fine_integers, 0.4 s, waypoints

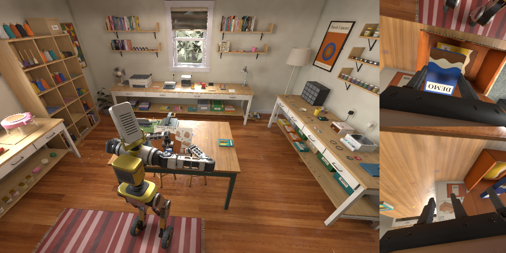R 445 -268 150, 53 31 -79, -51 86 0, 38. L 430 -48 112, 0 0 -100, -19 98 0, 69. Base. Camera -634 -618 1234, 79 25 -56, 31 -95 0
44492,-26769,14974,-6585,24063,2247,3787,43005,-4819,11150,2949,-31245,48,6911,0,0,0

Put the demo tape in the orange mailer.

44483,-26786,14971,-6584,24059,2253,3787,43111,-4895,8252,3068,-31250,69,6126,-14,-3,2
